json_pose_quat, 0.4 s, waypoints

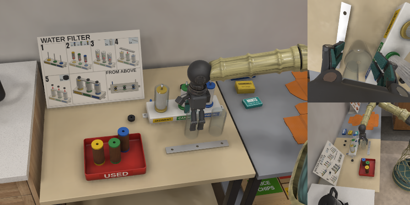R 620 -456 89, 0 0 -100, 75 -66 0, 84. Camera 135 426 1132, 44 -57 -70, -78 -63 2
{"arm": {"position": [0.620, -0.456, 0.089], "rotation": [0.001, -0.911, -0.412, 0.002], "gripper": 0.084}}

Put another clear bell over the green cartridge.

{"arm": {"gripper": 0.046}}
